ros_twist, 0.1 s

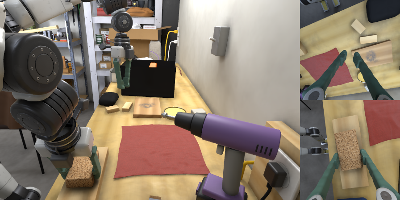R 500 -166 947, -1 39 -92, 100 3 0, 61. L 565 237 1044, 0 -6 -100, 48 88 -6, 20. Camera 662 -543 1309, 2 92 -39, 100 -2 2

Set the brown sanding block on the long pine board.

right_twist: {linear: {x: 0.000, y: -0.004, z: -0.007}, angular: {x: 0.00, y: 0.00, z: 0.00}}
right_gripper: {position: 0.052}
left_twist: {linear: {x: 0.003, y: -0.008, z: -0.002}, angular: {x: -0.01, y: -0.03, z: -0.06}}
left_gripper: {position: 0.020}
